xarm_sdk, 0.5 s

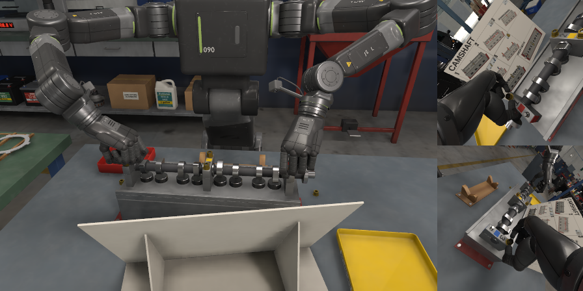R 476 -188 160, 0 0 -100, -12 99 0, 9, tips 18 30 106, 18 65 108, 6 43 74, -10 40 66, -21 39 60. L 469 205 158, -1 0 -100, -92 40 1, 9, tips 18 -30 106, 18 -65 107, 7 -43 74, -10 -40 66, -21 -39 60. Base. Camera 1079 128 582, -86 -13 -50, -13 99 -2
right.set_servo_cartesian([475.8, -187.6, 159.8, -179.8, 0.1, -173.1])
right.set_gripper_position(79)
right.move_thumb(17.5, 30.0, 106.5)
right.move_index(17.6, 64.6, 107.8)
right.move_middle(6.1, 43.1, 73.9)
right.move_ring(-9.7, 40.4, 65.9)
right.move_little(-21.4, 38.8, 59.5)
left.set_servo_cartesian([469.5, 205.0, 157.8, 179.4, -0.1, -113.6])
left.set_gripper_position(83)
left.move_thumb(17.6, -29.6, 106.2)
left.move_index(17.8, -64.6, 107.5)
left.move_middle(6.6, -43.5, 73.7)
left.move_ring(-9.8, -39.8, 65.9)
left.move_little(-21.4, -39.2, 59.6)
base.move(0.0, 0.0, 0.0)

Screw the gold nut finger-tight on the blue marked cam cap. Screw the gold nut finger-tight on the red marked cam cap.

right.set_servo_cartesian([473.8, -185.6, 159.7, -179.8, 0.0, -112.9])
right.set_gripper_position(80)
right.move_thumb(17.1, 29.4, 106.0)
right.move_index(17.6, 64.4, 107.7)
right.move_middle(5.7, 43.2, 73.6)
right.move_little(-21.2, 38.8, 59.6)
left.set_servo_cartesian([468.3, 206.3, 157.6, 179.8, 0.1, -52.7])
left.move_thumb(17.6, -28.8, 106.3)
left.move_index(17.2, -64.1, 107.2)
left.move_middle(6.6, -43.5, 73.8)
left.move_ring(-9.8, -39.8, 65.4)
left.move_little(-20.8, -39.0, 59.3)
base.move(0.1, 0.0, 0.0)
